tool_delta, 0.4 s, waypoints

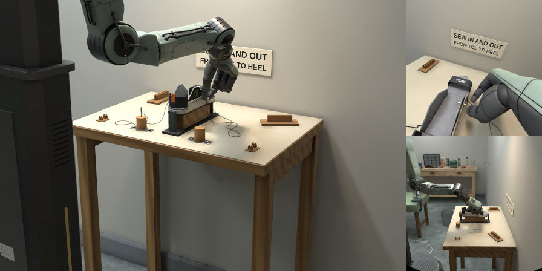R 21 472 1771, -35 92 16, 57 8 82, 2, tips 19 41 149, 21 72 150, 8 52 90, -13 48 80. Base. Camera 1380, 0 33 95, 100 -1 0

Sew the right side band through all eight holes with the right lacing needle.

R501501512508521503500t500501500i500500500m500500500r500500500
